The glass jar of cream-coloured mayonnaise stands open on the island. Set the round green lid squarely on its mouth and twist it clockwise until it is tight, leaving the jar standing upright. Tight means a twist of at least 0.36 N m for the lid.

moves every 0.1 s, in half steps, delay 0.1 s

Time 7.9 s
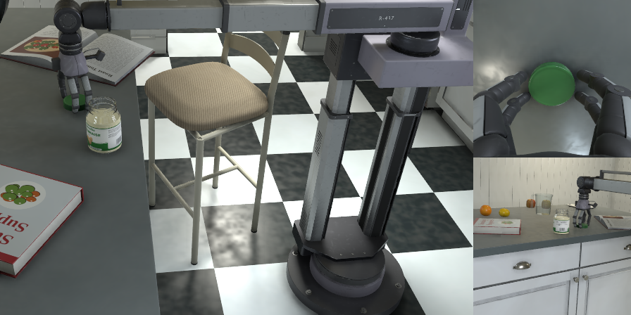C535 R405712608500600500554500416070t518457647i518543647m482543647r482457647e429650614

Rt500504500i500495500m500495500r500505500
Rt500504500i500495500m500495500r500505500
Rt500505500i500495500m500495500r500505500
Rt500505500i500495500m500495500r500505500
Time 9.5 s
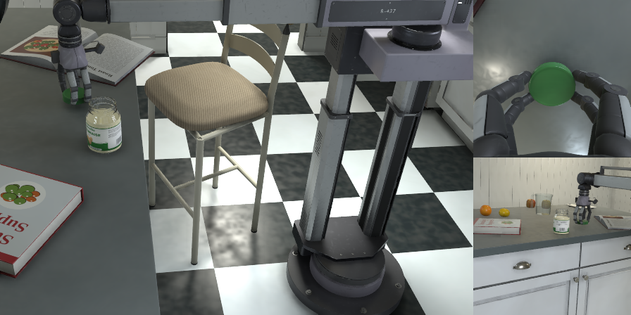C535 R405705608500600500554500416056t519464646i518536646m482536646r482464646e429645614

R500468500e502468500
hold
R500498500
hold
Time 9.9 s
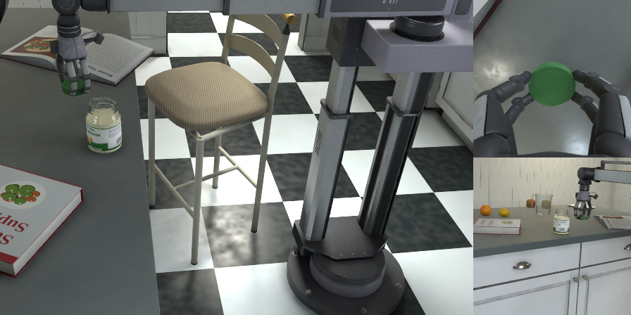C535 R405700608500600500554500416056t519464646i518536646m482536646r482464646e429638614

hold
R512500497500486500500
R525500492500470500500
R537500487500456500500
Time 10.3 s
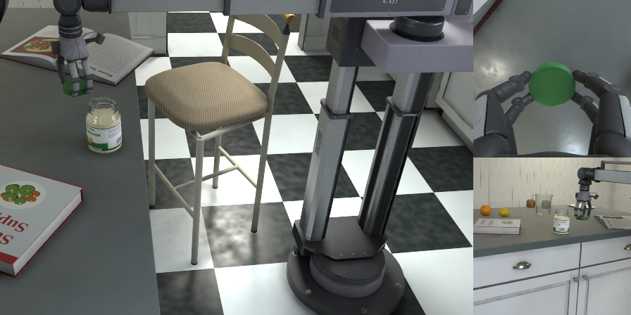C535 R407700608500600500560500420056t519464646i518536646m482536646r482464646e430638614

R545500484500446500500
R547500484500444500500
R547500484500444500500
R545500484500444500500
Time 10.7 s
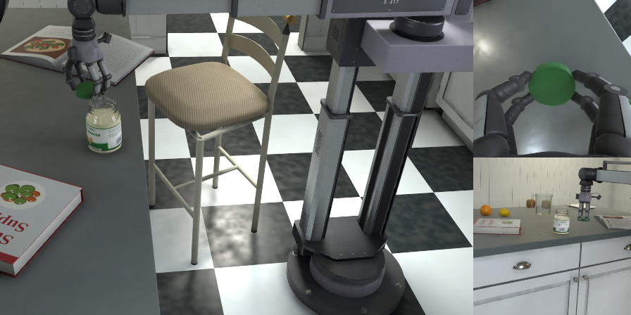C535 R417700604500600500586500450056t519464646i518536646m482536646r482464646e440638611

R547500484500444500500
R543500486500448500500
R539500487500452500500
R533500489500460498500
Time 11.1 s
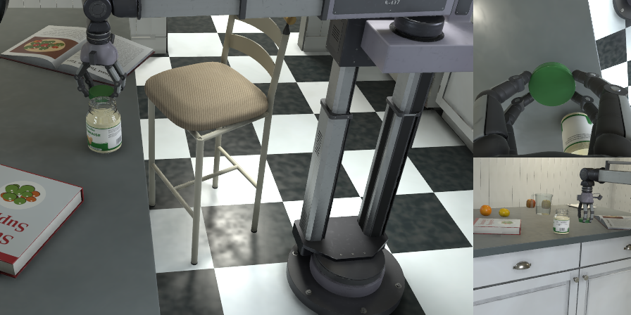C535 R426700601500600500599500488056t519464646i518536646m482536646r482464646e449638608

R523500492500472498500
R512500497500486500500
hold
R500500500
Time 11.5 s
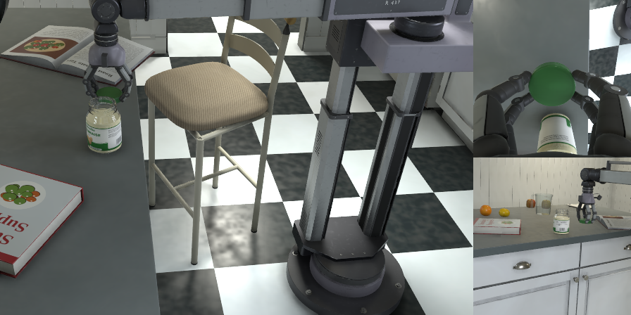C535 R431700600500600500600500506056t519464646i518536646m482536646r482464646e454638607

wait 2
R500490500e500490502
R500474500e500474502
R500458500e500462502
R500448500e500456502
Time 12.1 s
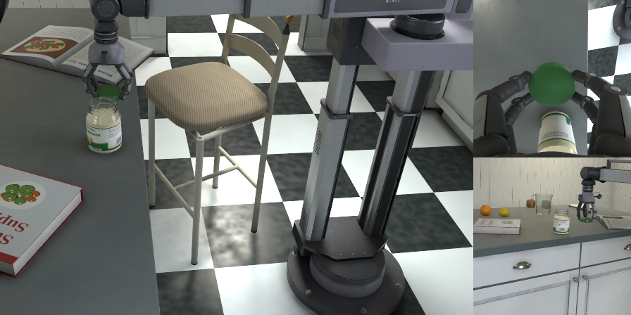C535 R431697600500600500600500506056t519464646i518536646m482536646r482464646e454636607

R500444500e500456502
R500444500e500456502
R500448500e500456502
R500458500e500458502
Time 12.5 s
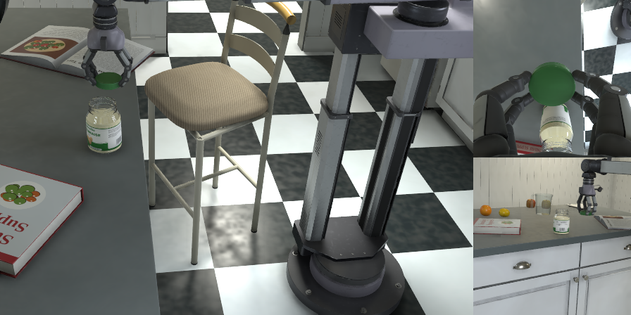C535 R431687600500600500600500506056t519464646i518536646m482536646r482464646e454626607

R500476500e500476502
hold
hold
hold
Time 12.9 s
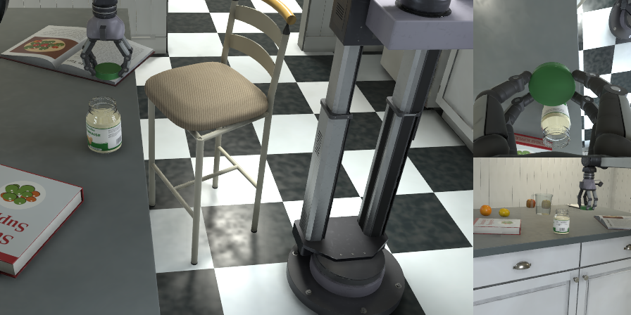C535 R431681600500600500600500506056t519464646i518536646m482536646r482464646e454620607

hold
R504498472484498499500
R505496441468498497500t500511498i501483497m501483497r501517497
R506490431463500495500t499509499i501486498m501486498r501514498
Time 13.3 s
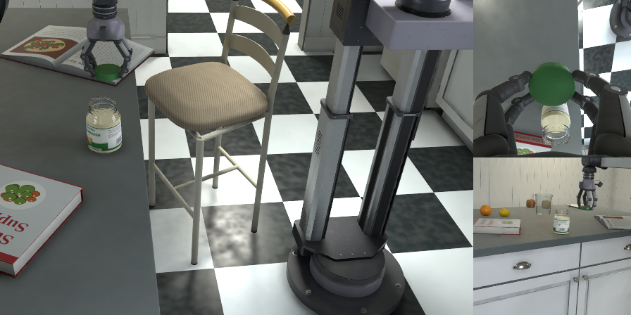C535 R431681597500600495600500506056t519464646i518536646m482536646r482464646e455620607

R506486427464500497500t499508499i501487498m501488498r501512498
R508488421474500498500t499507499i501489498m501489498r501511498
R511492413486500499500t500507499i501490499m501490499r501510499
R507498419t500506499i501490499m501490499r501510499
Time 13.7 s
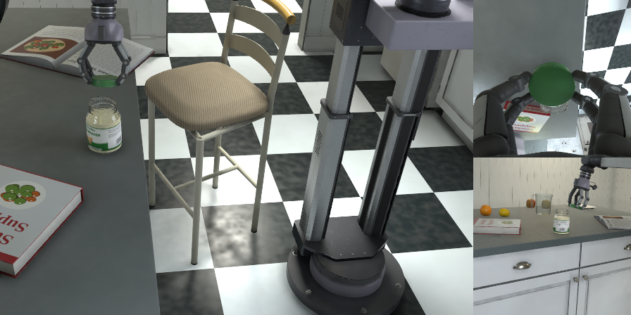C535 R433679580503596471600499507057t518463646i518536646m482536646r482464646e455620605

R507500435500498500500i501491499m501491499r501509499
R505502459504498500500i501491499m501491499r501509499
R504504476506500500500i501491499m501491499r501509499
R501504484506500502500i501491499m501491499r501509499
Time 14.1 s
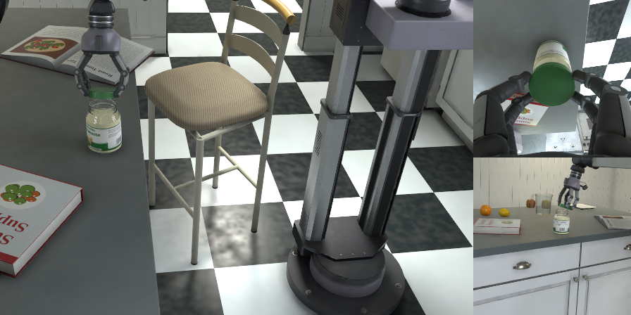C535 R434679566503596471600499508058t518463646i518537647m482536646r482464646e455620593

R501504486506500502500t500505499i501491499m501491499r501509499
R501504490506500502500i501491499m501492499r501508499
R502504494506500500500i501492499m501492499r501508499
R500502498506500500500i501492499m501492499r501508499
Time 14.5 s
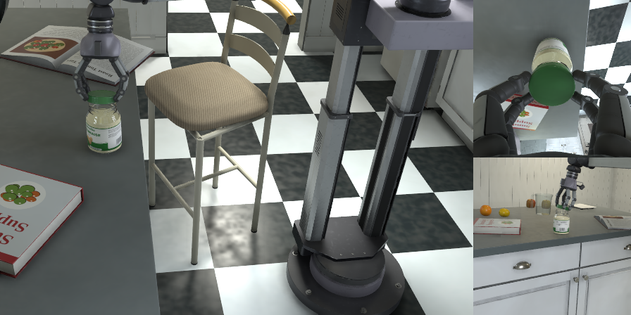C535 R434680563502597476600500507058t518463646i518537647m482536647r482464646e456620587

R500502498506500502500
R500502496506500502500
R500502496506500500500
R500502496506500500500
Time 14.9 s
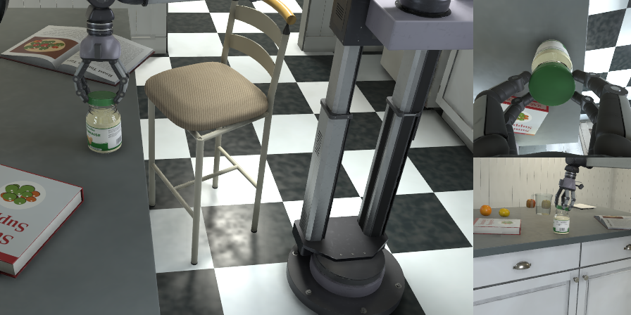C535 R434680562502598480600500507058t519463646i518537647m482536647r482464646e456620584

R500502496508500501500
R502504496510500501500
R502504496512500501500
R500504496514500503500
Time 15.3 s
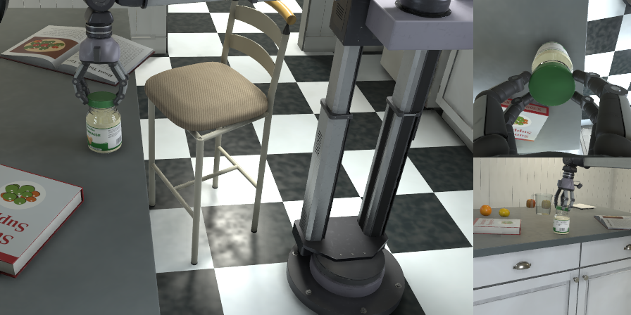C535 R434681562502599486600499507058t519463646i518537647m482536647r482464646e456620580

R500502496514500503500
R500502496514500501500
R500500496512500501500
R500500498508500501500
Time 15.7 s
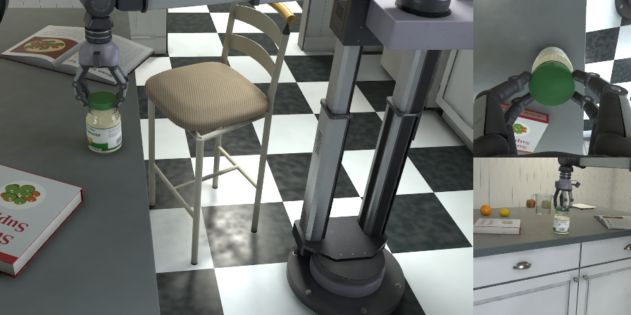C535 R434681561500600497600500507058t519463646i518537647m482536647r482464646e457620574

R500500500
hold
hold
Rt500511499i501484497m501484497r501516497
Rt500518496i501473493m501474493r501526493
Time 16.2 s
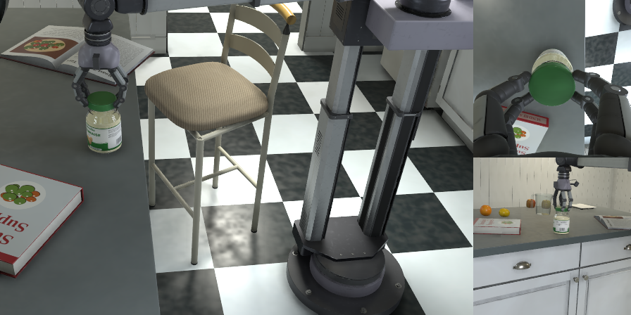C535 R434681561500600500600500507058t519463646i518537647m482536647r482464646e457620572

Rt500521495i501469491m501469491r501531491
Ri501469491m501470491r501530491
Ri501470491m501470491r501530491
Ri501470491m501470491r501530491
Ri501470491r501530491
R500508500e498508500
R500518500e498518500
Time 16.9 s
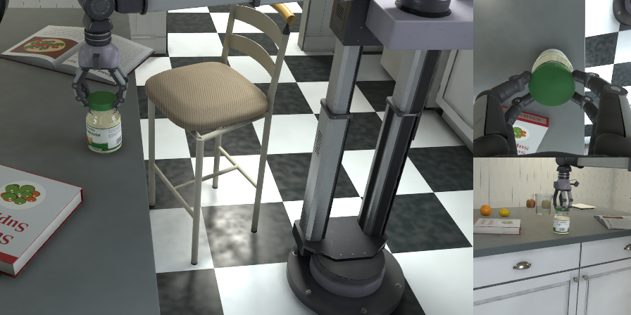C535 R434682561500600500600500507056t519464646i518536646m482535646r482465646e457620572

R500520500e498520500
hold
hold
hold
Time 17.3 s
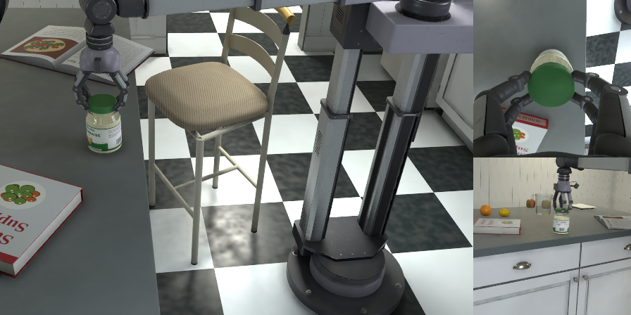C535 R435684561499600500600501507055t519464646i518535645m482534645r482464645e457623572

hold
R496506502500548498500t499525494i500466490m500466490r500535490
R496506502500598498500t499526493i500465489m500465489r500537489
R496506502500614498500
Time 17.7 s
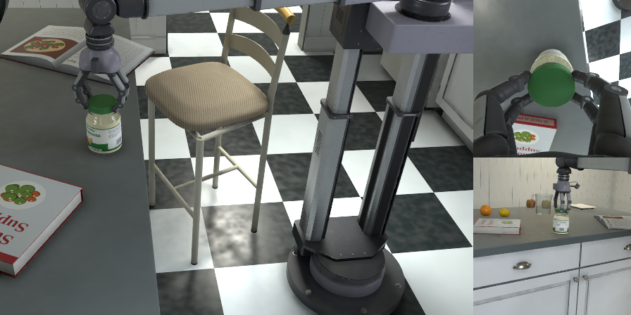C535 R435684560499600500598501483055t519464646i518535645m482534645r482464645e457623571

R496506502500614498500
R496506504500616498500r500536489
R496506504502616498500
R496504504502618498500
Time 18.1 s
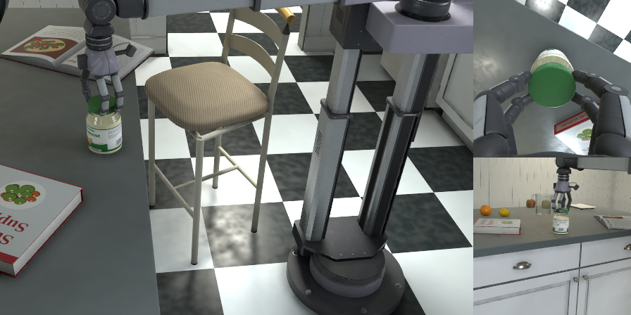C535 R435684560499600500551500414055t519465646i518535645m482535645r482465645e457623571

R496504504500618500500
R496504504500618500500
R496504504500618500500
R498504504500618500500
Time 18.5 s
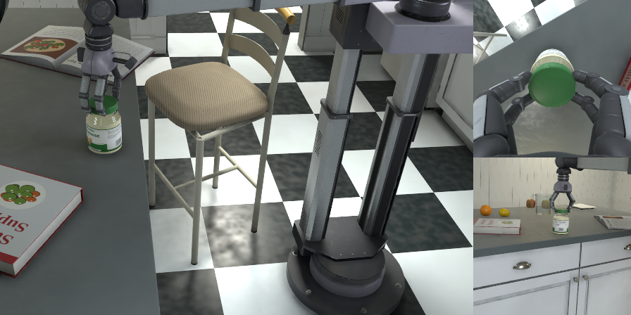C535 R435684560500600500467500406055t519465645i518536645m482535645r482466645e457623571

R498504506500616500500
R498504506500614498500
R498504506500618498500
R498504506502618500500
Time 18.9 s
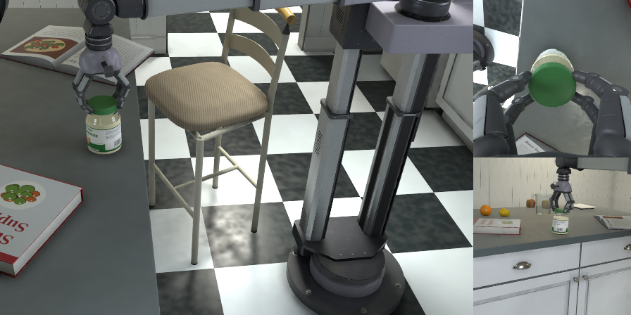C535 R435684560500600499407500464055t519465645i518536645m482535645r482466645e457623572

R498504506502616500500
R498504506502618500500
R498504506502618498500
R500504504502618498500
